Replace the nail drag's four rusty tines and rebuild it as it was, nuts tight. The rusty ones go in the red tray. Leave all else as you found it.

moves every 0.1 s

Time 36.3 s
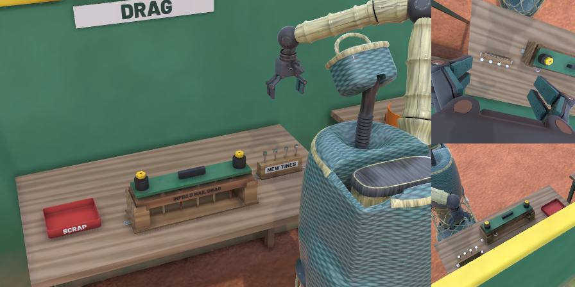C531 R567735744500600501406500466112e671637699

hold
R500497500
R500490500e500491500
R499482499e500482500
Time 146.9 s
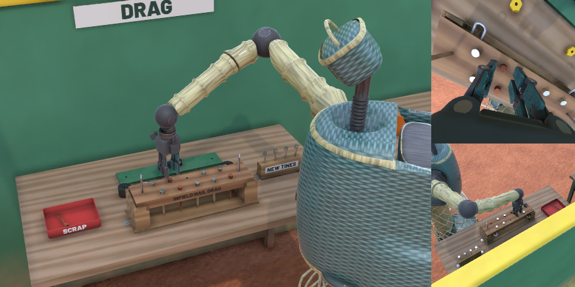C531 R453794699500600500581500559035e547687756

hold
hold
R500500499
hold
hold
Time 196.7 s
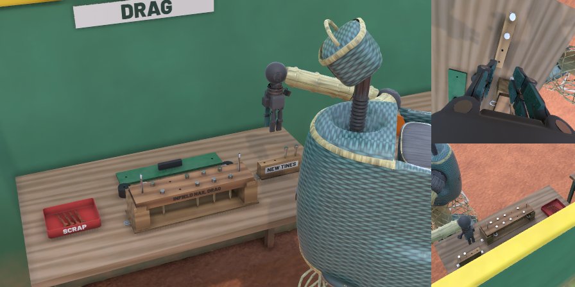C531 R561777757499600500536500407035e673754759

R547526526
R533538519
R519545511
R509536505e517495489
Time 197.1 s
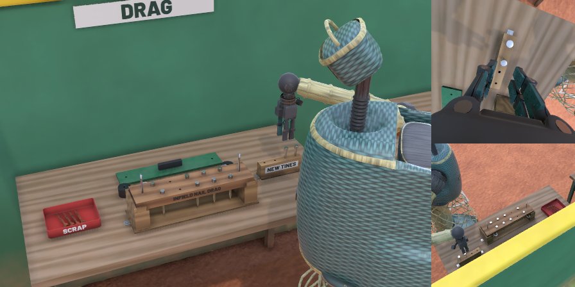C531 R573794764500600499536499407035e688763746

R503522501e511485497
R500510499e506489500
R500504499e504497499
Re502500499
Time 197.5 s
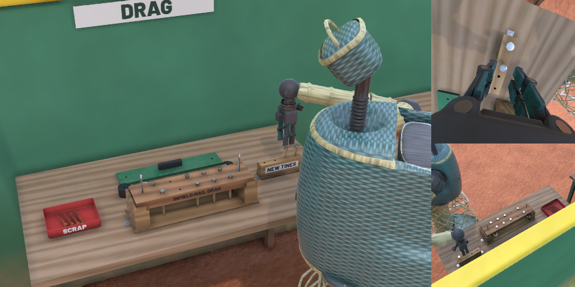C531 R574798764500600500536500407035e691759745

R500500500
hold
hold
R502508500
R504516502
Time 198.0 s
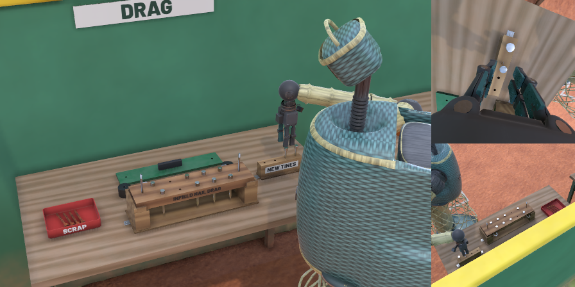C531 R574801764501600500536500407035e691759745

R503518502
R501516500
R500511499
R500506499
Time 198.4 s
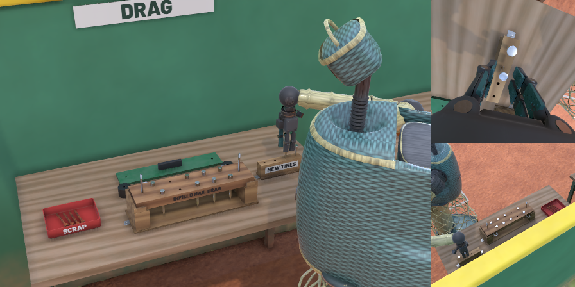C531 R575807765501600500536500407035e692758744

hold
hold
R500499499500500501464
hold
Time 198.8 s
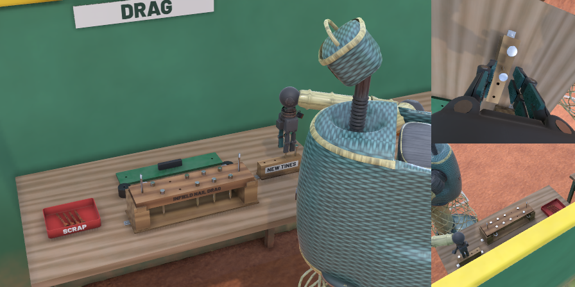C531 R575808765500600500536500407031e693759743

hold
hold
R500500500
hold
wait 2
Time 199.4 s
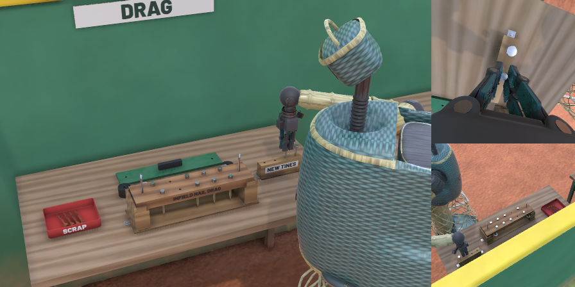C531 R575807765500600500536500407013e693759743

R500492500
R500481500e497501502
R500465499e496498504
R500451499e495481509
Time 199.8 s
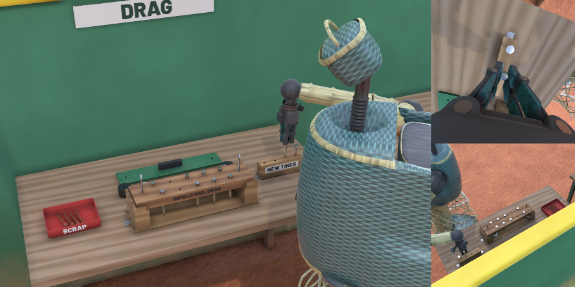C531 R575796765499600500536500407013e692759744

R499441499
R497439497
R488442491
R476449483
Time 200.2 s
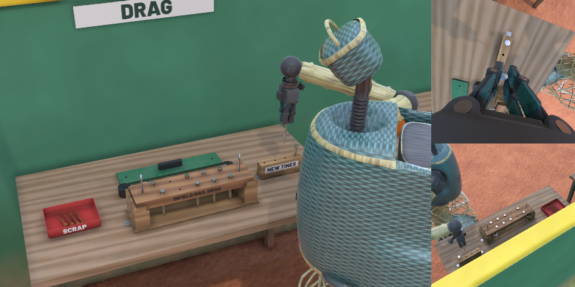C531 R572771762499600500536501407013e687752750

R461468473
R449487464
R445497459
R445500459
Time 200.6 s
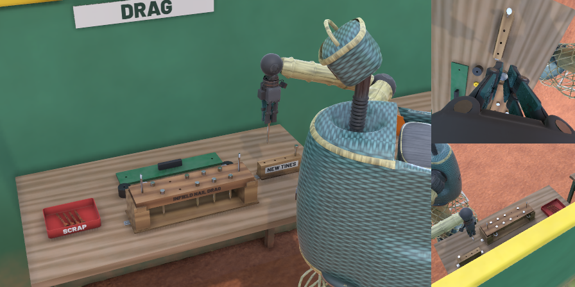C531 R550765747500600501536500407013e667740764

R445500460
R445500459499500500500
R445500459
R444500459
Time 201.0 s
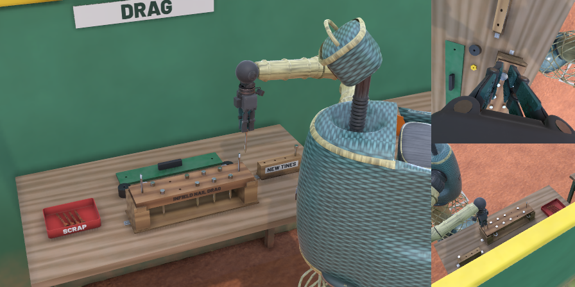C531 R526765730501600500536500407013e639724775

R445500460
R445500460
R445500460
R445500459
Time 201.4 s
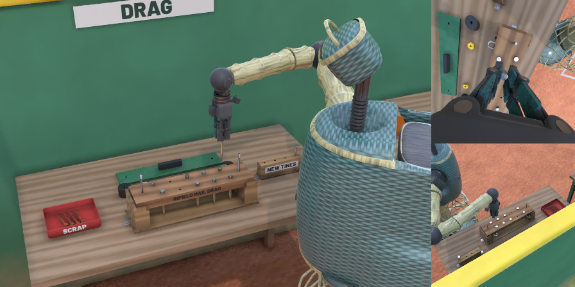C531 R501765713501600500536500407013e606709777

R445500459
R445500460
R445500460e431482480
R446502460e434486477
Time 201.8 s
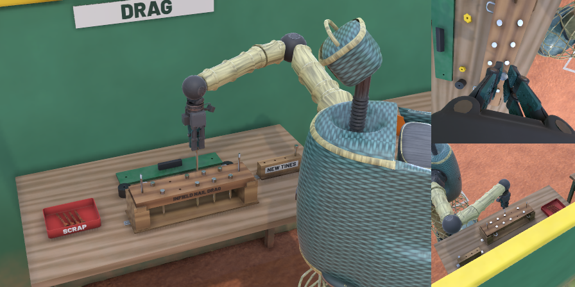C531 R477765696501600500536500407013e574698771

R451511464e441494477
R460520471e452501480
R477526484e472507489
R493527495e489510497
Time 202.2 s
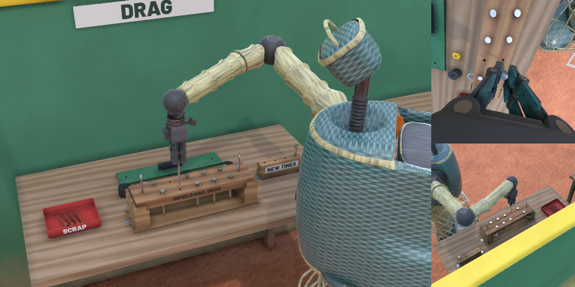C531 R463774686501600500536500407013e554698762

R500523500e498509501
R501516500e499507501
R500509499
hold
